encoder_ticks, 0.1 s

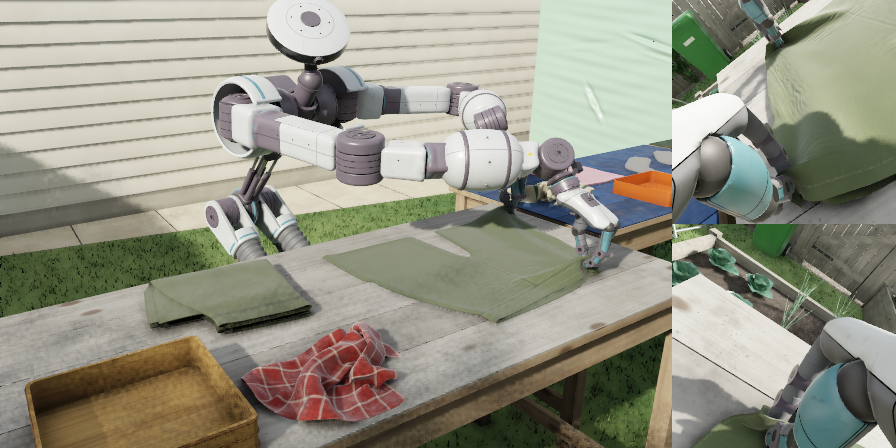R joints 120 8 -86 53 51 -70 66, 1031 48 837, 2 3 -100, 97 -24 1, 0, tips 22 37 153, 29 57 153, 5 56 153. L joints 117 70 -85 121 64 -59 37, 699 268 849, 1 2 -100, -94 35 0, 0, tips 24 -64 148, 30 -83 153, 7 -51 149. Torso joints 300. Base. Camera 1473 -1285 1383, -65 69 -33, 73 68 -2
3415,2137,1065,2653,2632,1255,2798,0,22,37,153,29,57,153,5,56,153,3383,2840,1078,3429,2776,1379,2473,0,24,-64,148,30,-83,153,7,-51,149,300,0,0,2048

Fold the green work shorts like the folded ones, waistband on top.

3421,2157,1081,2681,2634,1253,2805,0,25,67,143,29,40,145,6,50,149,3409,2827,1100,3440,2794,1326,2478,0,25,-78,141,30,-69,150,7,-51,149,300,0,0,2048
